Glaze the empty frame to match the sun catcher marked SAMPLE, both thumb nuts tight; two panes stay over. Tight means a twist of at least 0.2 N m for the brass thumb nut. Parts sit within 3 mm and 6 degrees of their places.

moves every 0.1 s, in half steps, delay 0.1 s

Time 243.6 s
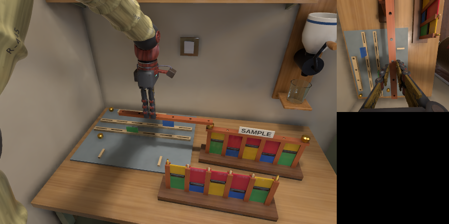C535 R484610408499600501480501402021e457492318

R591488400496502498500
R591490400
R592490401
R592490401499500498500
R590492402
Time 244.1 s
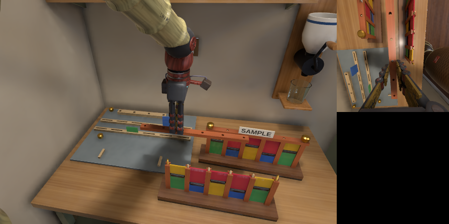C535 R508608382499600500480500402021e462487303

R582500408
R558524437
R532548465
R511548485
R504530495
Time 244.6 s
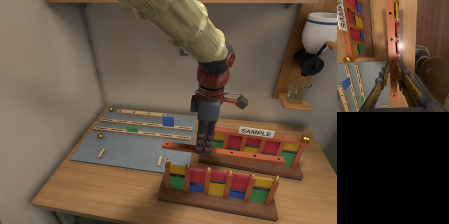C535 R525613363499600500480500402021e467487298

R500512497
hold
hold
hold
hold
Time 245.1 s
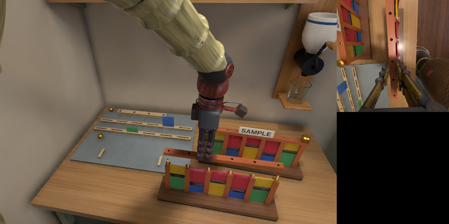C535 R526617363500600500480500402021e468488299

hold
hold
R500498497
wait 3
R496498488
R495500479500502500500
R493504473
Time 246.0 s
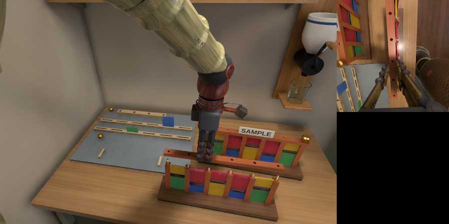C535 R526618362500600500479500402021e468488299

R494508475
R497514482
R499516491
R498524494
R498532494
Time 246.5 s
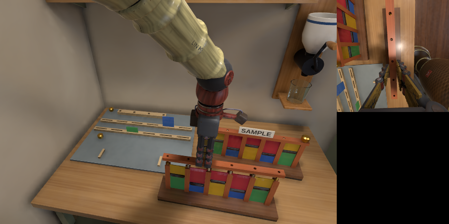C535 R525619359500600501479501402021e467488297

R497536492
R498534494
R498530494
hold
hold
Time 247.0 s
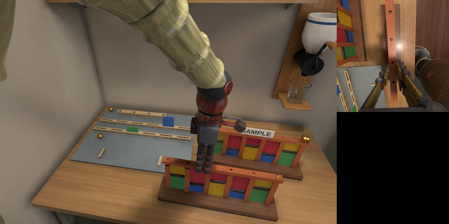C535 R525626358500600499479499402021e470490299

R498492497503500500500
hold
hold
R499498498500500500512
R499496498
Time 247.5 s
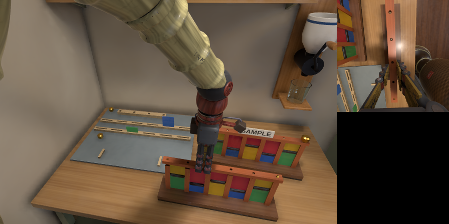C535 R525625358499600500479500402021e469490299

hold
hold
hold
hold
R500498497
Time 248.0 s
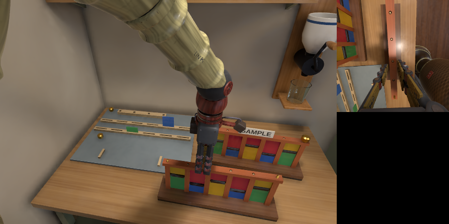C535 R525625358499600500479500402033e469489299

hold
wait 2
R500482497
R497464500500500500505
R482442510500494500500
R458438524500488500500
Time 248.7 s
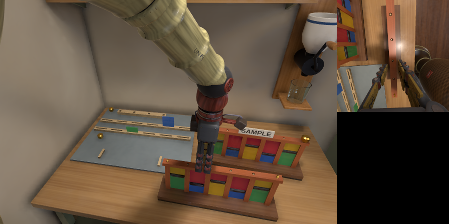C535 R525622358499600500479500402033e468488297

R428462548500476500500
R403496568500464500500
R389518578500458500500
R387522579501458502500
R387522576501458502500
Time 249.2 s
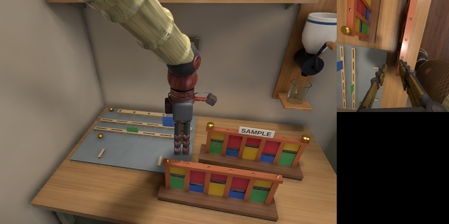C535 R505616372501600500503500400038e460486299

R389520575501458502500
R387520576502458503500
R389520578502458503500
R387522576502460503500
R387522576502460503500
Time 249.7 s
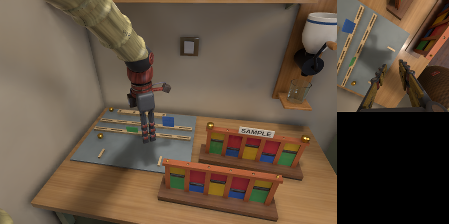C535 R476622393501600499540499409038e453490312

R387520576502458503500
R390520577502458503500
R389520578501458502500
R389522578503460500500
R387522576504460502500
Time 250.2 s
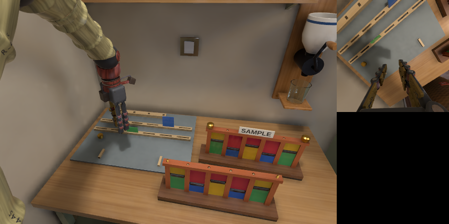C535 R446628414501600499571499430038e443498329

R391524574502460503500
R399538568502462503500
R413556561502466503500
R446574535501480502500
R479576512
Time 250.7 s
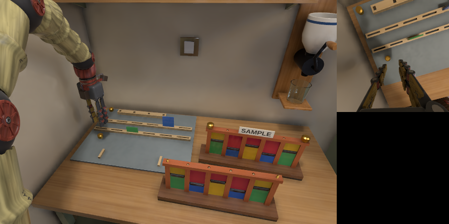C535 R419637434501600499591499458038e431512345

R499558498504498502500
R502536496
R500514497
hold
hold
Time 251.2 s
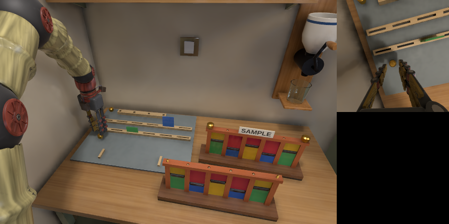C535 R416651436500600500592500462038e429519351

hold
R500504497
R499514496
R499528496
R499536498500502500479
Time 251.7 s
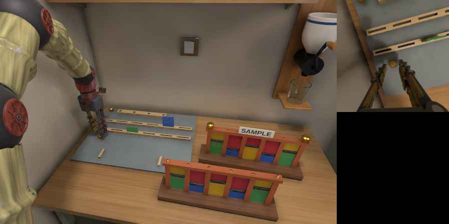C535 R416652436500600500592500462038e429520352

R500532497
R500518497502500499500
R500504497
hold
R500496497
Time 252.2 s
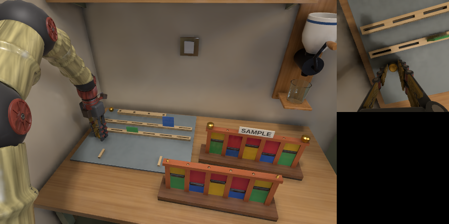C535 R416660436501600500592500461029e428524354

hold
hold
hold
R500482497500500500490
R505466494
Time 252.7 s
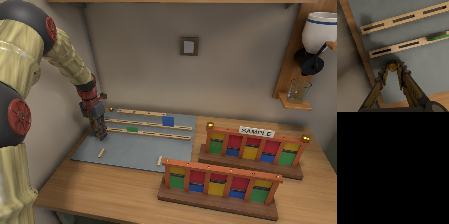C535 R416660436501600500592500461025e428524354

R525450473500504500500
R553446446500508500500
R575444426500512500500
R587446415498514501500
R590448412497514500500
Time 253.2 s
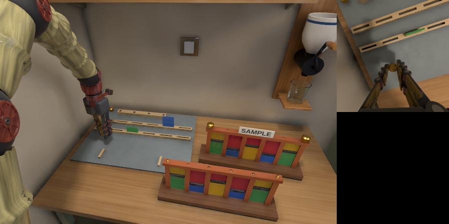C535 R428648424500600501589501455025e434512344

R590450412497514500500
R590450412497514500500
R590450412499514498500
R592448411498514497500
R591448410496514498500
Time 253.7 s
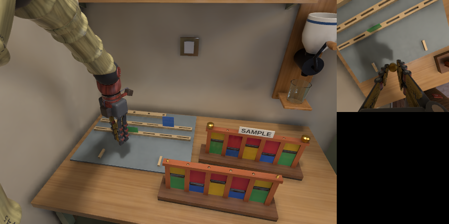C535 R452635402500600502583501444025e445497324

R591448410496514498500
R592450411497514500500
R592450411497514500500
R592448411498514497500
R588450414498512497500
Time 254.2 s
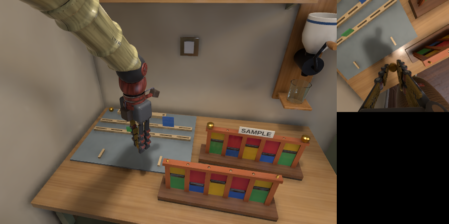C535 R476622378499600501575501434025e451487302

R584454417496512498500
R571472433496510498500
R552492452497508500500
R528510473499504498500
R509518489499502498500
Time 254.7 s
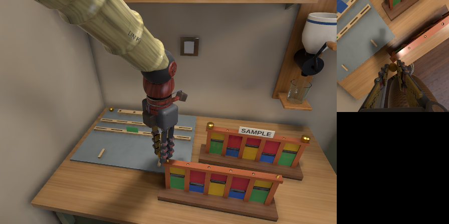C535 R494616361499600500569501427025e452483289

R500512497
R499502498
R500496497
hold
hold
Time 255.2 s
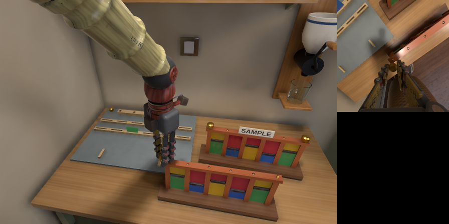C535 R494618361500600500568500427025e453484290

hold
R507496503
R510496508
R513496508
R512498506502500499500
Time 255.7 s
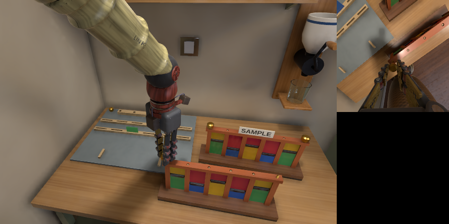C535 R495618362500600500568500427025e454484291

R508500504
R504502502
R502506499
R500508497
R500510497
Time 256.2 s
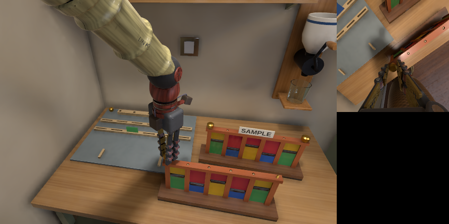C535 R497620364501600500568500427025e455485293

R500508497
R500504497
hold
hold
R500500497500546500500
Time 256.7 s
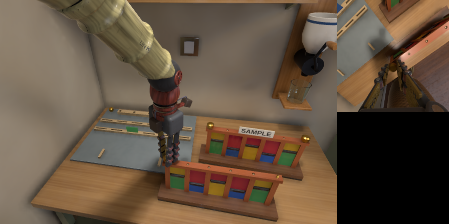C535 R497622364501600500568500427025e456486294

R500500497500592500500
R500500497500612500500
R499500496500612500500
R499500496500614500500
R499500496500614500500
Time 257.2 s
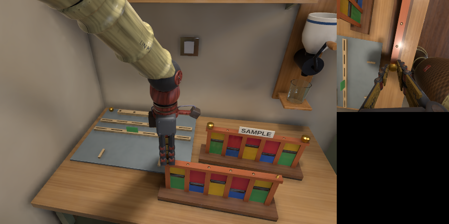C535 R497622364501600500492500400025e456486294

R499500496500614500500
R499500496500614500500
R499500496500614500500
R499500496498614501500
R499500496498614501500
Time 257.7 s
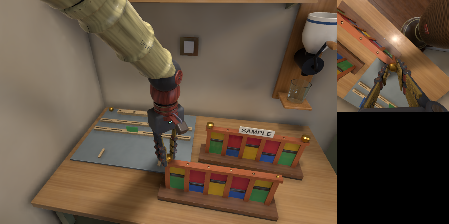C535 R497622364500600500410500456025e456486294

R499500496500614500500
R499500496500614500500
R498500497500614500500
R498500497500614500500
R498500497500614500500
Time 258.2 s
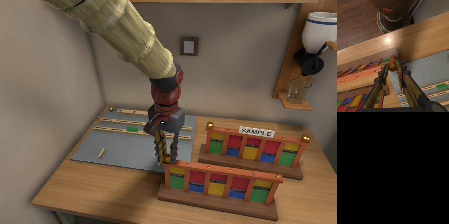C535 R497622364500600500416500555025e456486295

R498500497500614500500
R498500497500614500500
R498500497500612500500
R498500497500612500500
R498500497500614500500
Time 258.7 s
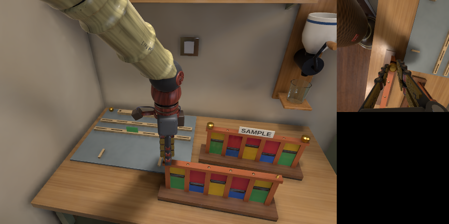C535 R497622364500600500504500600025e456486294

R498500497500614500500
R498500497500614500500
R498500497500614500500
R499500498500614500500
R499500498500614500500
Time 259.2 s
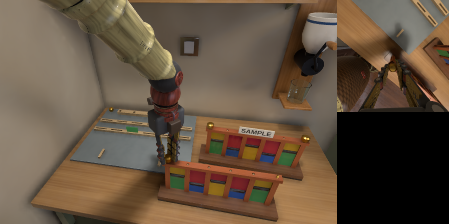C535 R497622364500600501588499548025e456485294

R499500498500614500500
R499500498500606500511
R499500498500566500500
R500500497500526500500
hold
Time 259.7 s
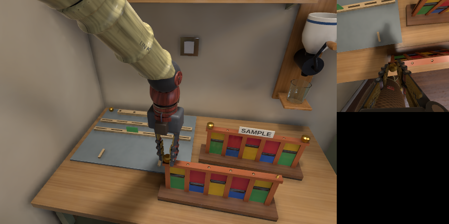C535 R497622364501600501595499469025e456485294

hold
hold
hold
hold
R498496497500492500500
